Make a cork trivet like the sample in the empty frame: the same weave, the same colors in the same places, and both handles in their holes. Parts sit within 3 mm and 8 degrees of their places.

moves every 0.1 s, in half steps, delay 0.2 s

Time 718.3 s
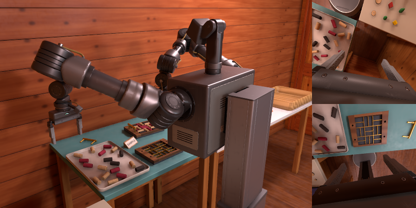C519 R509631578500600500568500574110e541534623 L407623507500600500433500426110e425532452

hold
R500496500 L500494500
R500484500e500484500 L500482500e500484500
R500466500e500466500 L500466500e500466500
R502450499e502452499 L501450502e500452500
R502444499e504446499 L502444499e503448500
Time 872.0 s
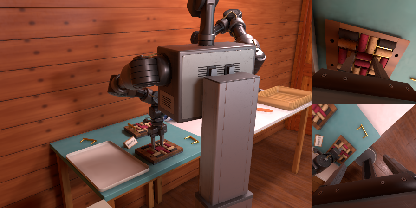C519 R556606616499600500598501518110e606510640 L501684604500600501576500565054e453585579

L497484500498502501472
L498484501
L500490500
hold
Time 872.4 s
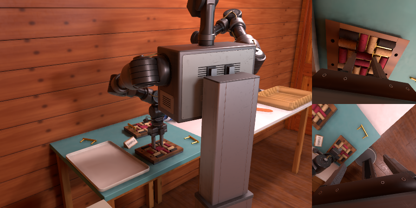C519 R556607616499600500598501518110e606510640 L500682604500600500576500565031e453584580

L500502500
L500512500
L500522500
L500526500
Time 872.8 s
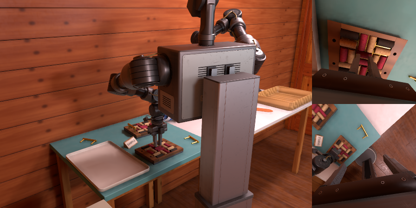C519 R556606616499600500598501518110e606510640 L500682604500600500576500565024e453584580

L500526500
L499526498
hold
hold
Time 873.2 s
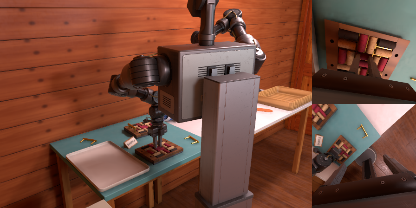C519 R556606616499600500598501518110e606510641 L501684604499600500576500565024e454585580

L499510498
R498504507499502498500 L499494498
R500522513502510499500 L499476498
R503542516504522499500 L500452500
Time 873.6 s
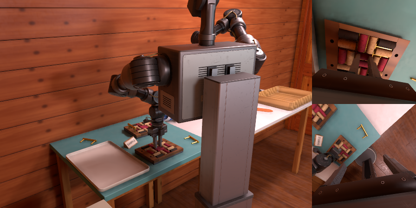C519 R556607616499600500598501518110e606510641 L501684604500600500576500565024e453585580

R505554519507542499500 L502430499
R506554521508560501500 L502416499e487430516
R505550519510570500500 L500412500e490416519
R505542516512572498500 L500416500e493418516
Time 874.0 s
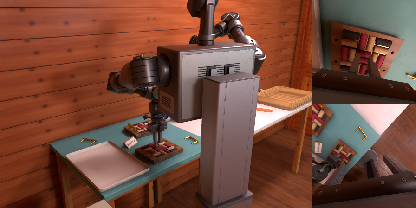C519 R556613619500600502600499503110e604515643 L501676604500600500576500565024e452581581

R504536515512574496500 L500432500e493430511
R503532513509574495500 L499450498e500438510
R504532512509574495500 L499472498e504458507
R507534512509574492500
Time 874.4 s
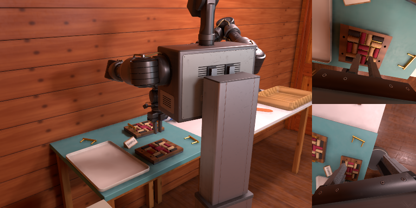C519 R557623623505600508587500450110e596522645 L501658604500600500576500565024e450562584

R507534512508574491500
R506534511506574492500
R506532511505574491500e480526504
R506532508504574492500e484524503
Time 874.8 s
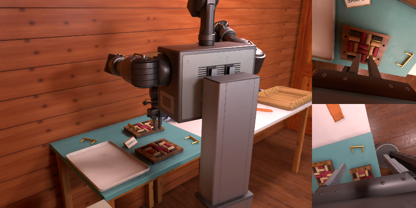C519 R559630625515599508551500414110e590528645 L501656604500600500576500565024e450560585

R506532508502574490500e488530504
R506534508501574489500
R505534509500574490500
R504534507500574490500
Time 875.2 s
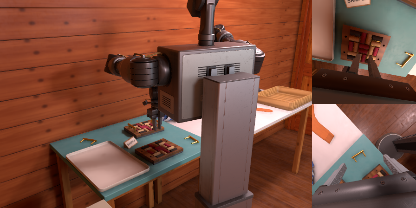C519 R560636627524597501504500400110e588534646 L501656604500600500576500565024e450560585

R502532506498574491500
R501532504497574490500
R501532504495574491500
R501534504494572492500
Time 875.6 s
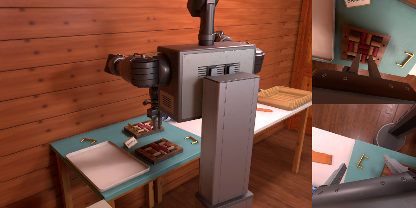C519 R560643628527595486454500411110e591542648 L501656604500600500576500565024e450560585

R499534506493572495500
R499534506493574495500e545542507
R498532507492574496500e549540506
R497532505490574498500e555542504
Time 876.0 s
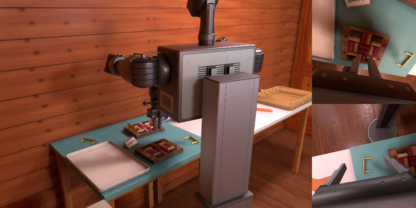C519 R560649630521593469417500445110e598551650 L500656604500600500576500565024e450560585

R495532507490574498500
R495532509492572499500
R495532509490572500500
R495532509490574503500
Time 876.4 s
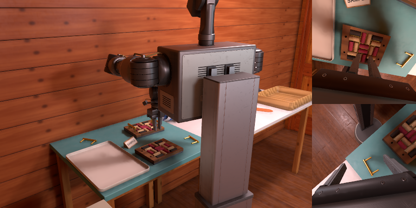C519 R560656631504590457400501492110e609560650 L501656604500600500576500565024e450560585

R493532511490574503500
R493532514491574505500
R493536516492574506500
R494540518494572508500
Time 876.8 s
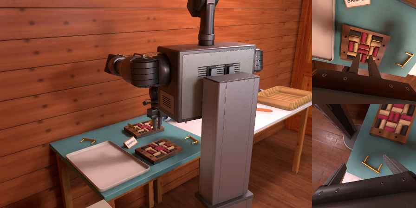C519 R558662633480587454409501541110e624570647 L501656604500600500576500565024e450560585

R495550522494570508500e567548468
R497558525495564507500
R499562524497544505500
R500556518500522503500
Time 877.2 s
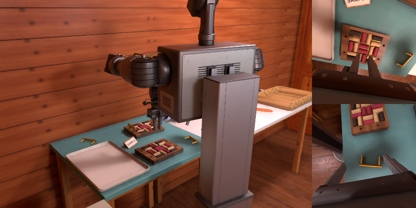C519 R557671637456583466439500579110e637580641 L501656604500600500576500565024e450560585

R499538508
R497520503
hold
hold
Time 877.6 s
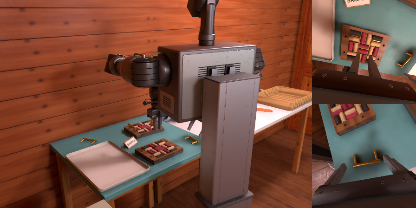C519 R557680640450582472452500588110e638585639 L501656604500600500576500565024e450560585

hold
hold
hold
R497508500
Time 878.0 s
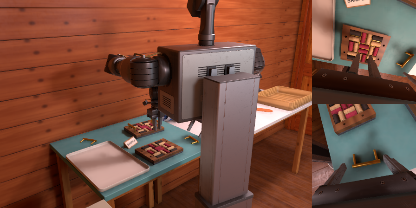C519 R557681640450582472451500587110e637585639 L501656604500600500576500565024e450560585

R496518498498502501500
R494524499
R496524501
R496526501
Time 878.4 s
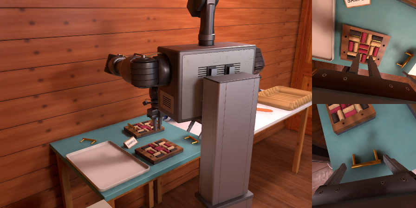C519 R557684640450582472452500588110e636587638 L501656604500600500576500565024e450560585

R499526498
R500522500
R500516500502500499460
R500508500502500499460
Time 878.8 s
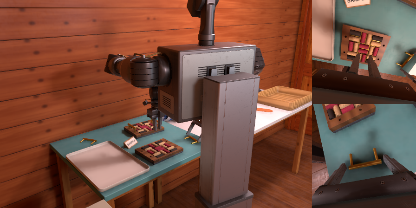C519 R556688640450582472452500588110e634590638 L501656604500600500576500565024e450560585

R500502500500500500460
R500500500500500500460
R499496498500500500490
R499478498502498499490
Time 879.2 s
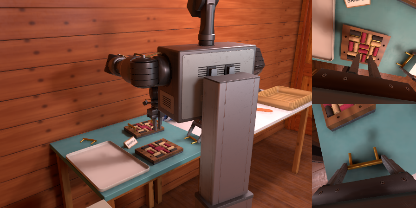C519 R556690641450582472452500588099e633591637 L501656604500600500576500565024e450560585

R499456498503492497490
R499446496508474491500
R498450491512454483500
R494462489516440479500e421444539 L499500498
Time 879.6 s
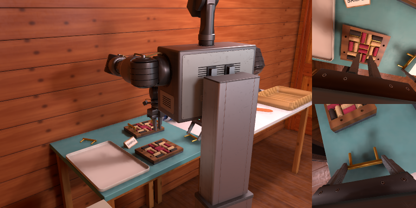C519 R556683640454584471446499584099e634586639 L501656604500600500576500565024e450560585

R492472491519434479500e410446535
R494480492523434481500e412452528
R494482492526434484500
R492484494528434487500
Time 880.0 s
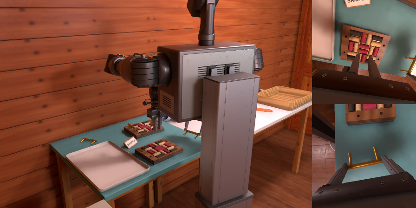C519 R555677638479593468416500555099e618576646 L500656604500600500576500565024e450560585

R488486492528432490500
R485488494529434494500
R482490494529434497500
R482490494530434499500
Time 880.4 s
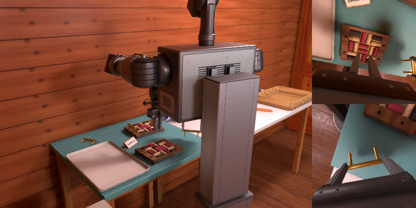C519 R553675637497598482401499512099e604570648 L501656604500600500576500565024e450560585

R478492492529434504500e456476500
R475492492529434507500
R475492492527436511500
R474494490527436514500
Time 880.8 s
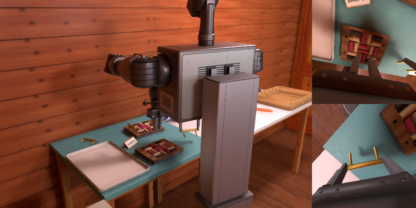C519 R549673636499600502405500468099e596566648 L501656604500600500576500565024e450560585

R472496492524434517500e516510500
R471496490522434521500e541524500
R470496488521434522500
R473496486517436525500
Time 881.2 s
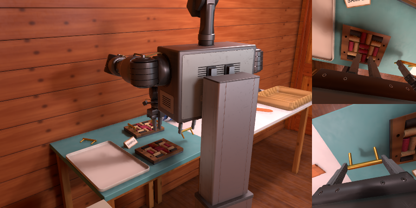C519 R543672634484598516429500429099e598567648 L500656604500600500576500565024e450560585

R469496484514434527500
R469496481511434530500e585532493
R469496481508434529500e585540487
R471496480505434532500e574534486
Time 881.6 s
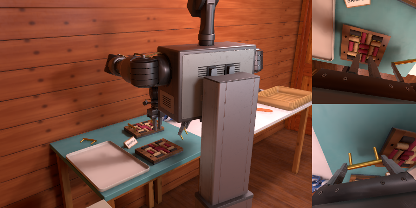C519 R537672631461591514467500406099e610572648 L500656604500600500576500565024e450560585

R471494477501434533500
R473494476498434533500
R471494474494434531500
R473494473491434530500
